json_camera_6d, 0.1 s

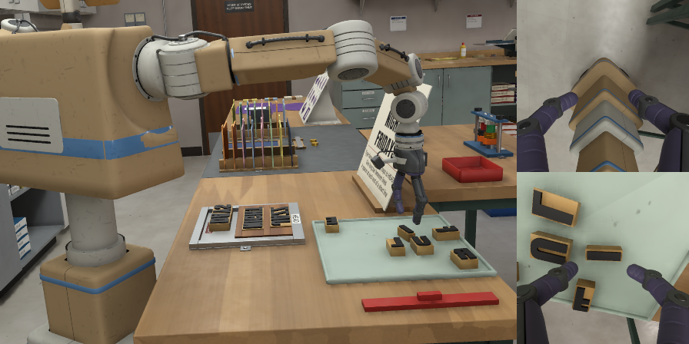R 331 90 1203, 6 97 25, -23 -23 94, 54, tips 0 -36 146, 0 35 146. L -465 -11 1572, 5 97 25, 97 -11 23, 56, tips 0 37 146, 0 -36 147. Base. Camera 467, -6 -97 -25
{"right": {"position": [0.331, 0.090, 1.203], "rotation": [-0.970, 0.112, -0.213, -0.234, -0.230, 0.945], "gripper": 0.054, "thumb": [0.000, -0.036, 0.146], "index": [0.000, 0.035, 0.146]}, "left": {"position": [-0.465, -0.011, 1.572], "rotation": [-0.248, -0.232, 0.940, 0.967, -0.112, 0.228], "gripper": 0.056, "thumb": [0.000, 0.037, 0.146], "index": [0.000, -0.036, 0.147]}, "base": [0.000, 0.000, 0.000]}

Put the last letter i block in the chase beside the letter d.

{"right": {"position": [0.329, 0.097, 1.205], "rotation": [-0.971, 0.110, -0.214, -0.234, -0.230, 0.945], "gripper": 0.055, "thumb": [0.000, -0.036, 0.146], "index": [0.000, 0.035, 0.146]}, "left": {"position": [-0.464, -0.011, 1.572], "rotation": [-0.248, -0.232, 0.940, 0.967, -0.112, 0.228], "gripper": 0.056, "thumb": [0.000, 0.036, 0.146], "index": [0.000, -0.036, 0.147]}, "base": [0.000, 0.000, 0.000]}
